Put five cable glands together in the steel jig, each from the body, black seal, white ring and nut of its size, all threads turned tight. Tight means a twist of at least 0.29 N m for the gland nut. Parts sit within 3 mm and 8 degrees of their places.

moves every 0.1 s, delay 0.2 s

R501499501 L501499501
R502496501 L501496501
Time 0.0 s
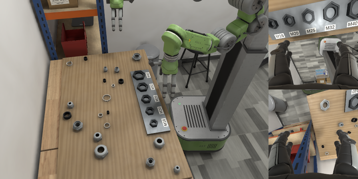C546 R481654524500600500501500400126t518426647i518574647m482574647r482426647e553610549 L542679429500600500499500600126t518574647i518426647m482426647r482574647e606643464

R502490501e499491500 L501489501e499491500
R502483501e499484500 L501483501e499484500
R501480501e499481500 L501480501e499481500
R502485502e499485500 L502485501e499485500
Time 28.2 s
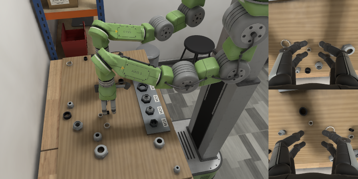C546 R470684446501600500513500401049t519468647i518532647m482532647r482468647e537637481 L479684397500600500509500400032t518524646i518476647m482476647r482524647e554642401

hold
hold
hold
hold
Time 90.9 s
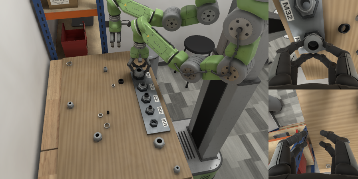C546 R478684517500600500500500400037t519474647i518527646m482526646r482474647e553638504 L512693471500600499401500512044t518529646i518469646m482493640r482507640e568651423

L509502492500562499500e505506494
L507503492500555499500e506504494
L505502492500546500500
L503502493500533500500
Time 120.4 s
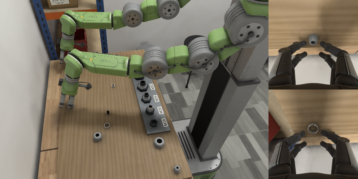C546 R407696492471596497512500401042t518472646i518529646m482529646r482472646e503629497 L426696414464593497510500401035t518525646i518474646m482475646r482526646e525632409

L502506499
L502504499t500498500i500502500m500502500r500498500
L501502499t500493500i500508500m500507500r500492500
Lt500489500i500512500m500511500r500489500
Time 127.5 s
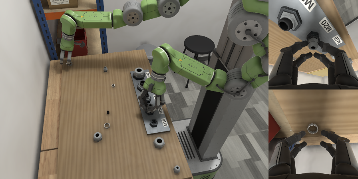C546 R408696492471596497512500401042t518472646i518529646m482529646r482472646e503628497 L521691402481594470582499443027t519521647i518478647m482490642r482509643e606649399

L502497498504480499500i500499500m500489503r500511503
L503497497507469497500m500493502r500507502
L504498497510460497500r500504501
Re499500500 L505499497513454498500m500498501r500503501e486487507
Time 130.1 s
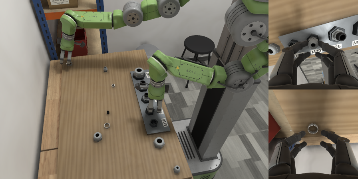C546 R408696492471596497512500401042t518472646i518529646m482529646r482472646e503628497 L528692405500600500508500600023t519519647i518480647m482485645r482513645e604643403

L501501499500506500500
L501501498500512500500i500523491
L500501496500523500500
L499501495500535500500
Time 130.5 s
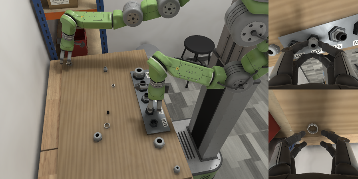C546 R408696492471596497512500401042t518472646i518529646m482529646r482472646e503628497 L528692405500600500512500599021t519518646i518481646m482493642r482505641e604643403

L497501494500547500500
Re499498500 L496501493500555500500e491515501
L494502494500559500500
L493502496500561500500
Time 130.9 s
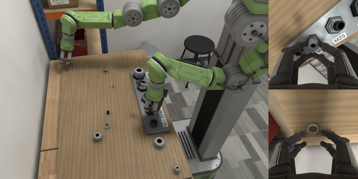C546 R408696492471596497512500401042t518472646i518529646m482529646r482472646e503628497 L527692403500600500555500584021t519518646i518481646m482493642r482505641e603646403

L492501498500560500500
L492501499500560500500e488505500
L492501502500561500500e490501500
L492502504499561500500e490500500
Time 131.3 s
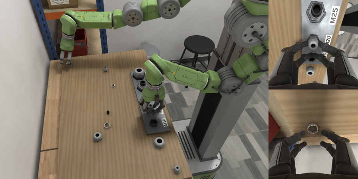C546 R408696492471596497512500401042t518472646i518529646m482529646r482472646e503628497 L524693401500600500599500515021t519518646i518481646m482493642r482505641e598651403

L494502506499560500500e492501500
L495501507500560500500e493502500
L496502508500561500500e494502500
L498502509500560500500e496501500
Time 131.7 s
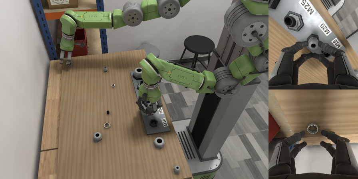C546 R408696492471596497512500401042t518472646i518529646m482529646r482472646e503628497 L520693402500600500577500436021t519518646i518481646m482493642r482505641e595651403

L500502510500560500500e498501500
L502502510500560500500e500502500
L505502509500561500500e502502500
L506502508501561500500e504501500
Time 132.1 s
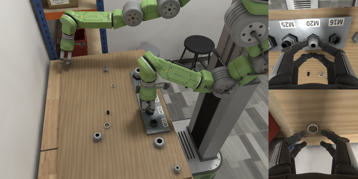C546 R408696492471596497512500401042t518472646i518529646m482529646r482472646e503628497 L519693405500600500502500400021t519518646i518481646m482493642r482505641e593651403

L508502507501560500500e505502499
L509502506500560500500e507502499
L510502504500560500500e508502499
L511502502500561500500e509500499
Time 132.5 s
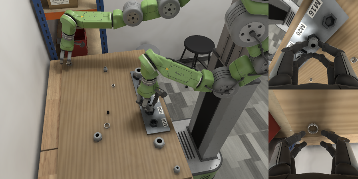C546 R408696492471596497512500401042t518472646i518529646m482529646r482472646e503628497 L520693409500600500426500433021t519518646i518481646m482493642r482505641e594651403

L511502500501561500500e509501499
L511502498501559500500e508502499
Re499499500 L509502497500552500500e506506500
L507502496500544500500
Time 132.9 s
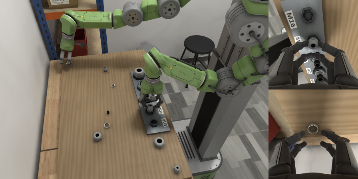C546 R408696492471596497512500401042t518472646i518529646m482529646r482472646e503628497 L524693410500600500401500512021t519518646i518481646m482493642r482505641e598651402

L505502497500532499500
L504502497500520499500
L502502498500510500500
hold
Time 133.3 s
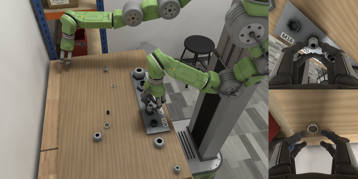C546 R408696492471596497512500401042t518472646i518529646m482529646r482472646e503628497 L526693409500600500427500568021t519518646i518481646m482493642r482505641e600653402

hold
Lt500488495i500518493m500507497r500494497
L501501500t500496498i500506498m500502499r500498499
L501500500t500501500i500499500m500499500r500501500
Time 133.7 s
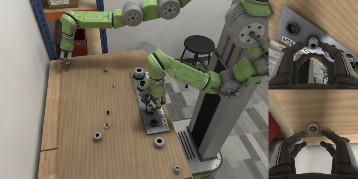C546 R408696492471596497512500401042t518472646i518529646m482529646r482472646e503628497 L527693408499600500433500574021t519518646i518481646m482493642r482505641e600654402

L501499500t500501500i500499500m500499500r500501500
L501498500501496499500t500502500i500499500m500498500r500502500
L500498501501490500500t500502500i500498500m500498500r500502500
L498497502500477500500t500505500i500495500m500492501r500508501
L497497503500464500500m500489503r500513503
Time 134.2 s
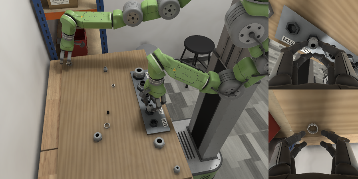C546 R408696492471596497512500401042t518472646i518529646m482529646r482472646e503628497 L527693408500600500431500573026t519521646i518479647m482492642r482507642e600653402

L495498503500452500500t500502500i500498500m500488503r500513504
L493498502500444500500m500491503r500510503
L491499500500439500500m500494502r500506502
L491499499500438500500r500504501
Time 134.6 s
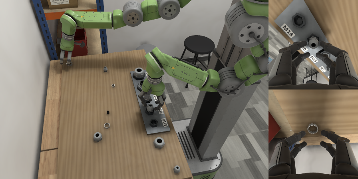C546 R408696492471596497512500401042t518472646i518529646m482529646r482472646e503628497 L525692410500600500406500533034t519525646i518475647m482482645r482518644e599650402

L492499497500437500500e493491501
L494499495500438500500m500499500e494493501
Re498497500 L495499493500438500500e496492501
L496499492499438500500e496496501
